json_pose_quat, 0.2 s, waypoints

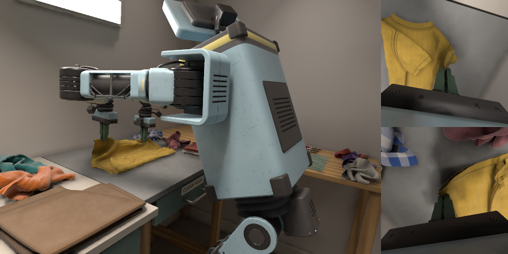R 571 -110 867, 1 3 -100, -100 0 -1, 3. L 569 129 913, 2 2 -100, 100 4 3, 4. Base. Camera -320 769 1192, 55 -81 -19, -82 -58 7
{"right": {"position": [0.571, -0.110, 0.867], "rotation": [0.014, -0.705, 0.709, 0.006], "gripper": 0.003}, "left": {"position": [0.569, 0.129, 0.913], "rotation": [0.002, 0.693, 0.721, 0.016], "gripper": 0.004}, "base": [0.000, 0.000, 0.000]}

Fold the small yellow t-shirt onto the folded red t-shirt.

{"right": {"position": [0.566, -0.112, 0.868], "rotation": [0.033, -0.743, 0.669, 0.009]}, "left": {"position": [0.552, 0.127, 0.916], "rotation": [0.008, 0.663, 0.747, 0.046]}}
